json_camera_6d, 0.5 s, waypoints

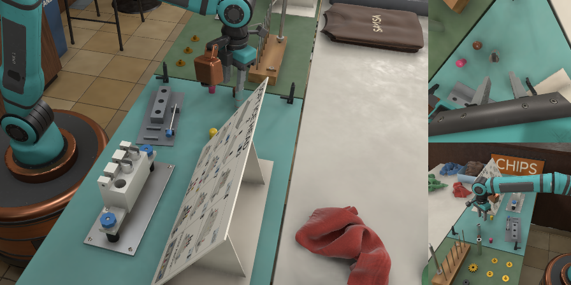R 53 -168 1108, -1 72 70, 71 49 -50, 40. Camera 1572, 0 -71 -70
{"arm": {"position": [0.053, -0.168, 1.108], "rotation": [0.701, -0.494, 0.514, 0.713, 0.493, -0.498], "gripper": 0.040}}

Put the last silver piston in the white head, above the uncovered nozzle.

{"arm": {"position": [0.074, -0.182, 1.137], "rotation": [0.826, -0.389, 0.409, 0.564, 0.580, -0.588], "gripper": 0.040}}
